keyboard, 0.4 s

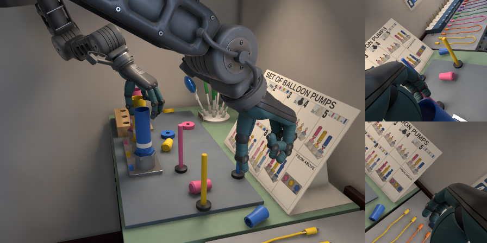R 131 270 477, 1 100 -1, 86 0 51, 59, tips 15 10 124, 24 84 125, 6 84 125, -10 40 66. L -116 323 847, 0 100 -1, -94 0 33, 53, tips 15 -12 125, 23 -81 126, 6 -80 125, -10 -40 66. Base. Camera 1285, 0 38 92, 100 1 0

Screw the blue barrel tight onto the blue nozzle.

L> x15 thumb 0 -3 0 index 0 6 0 middle 0 5 0
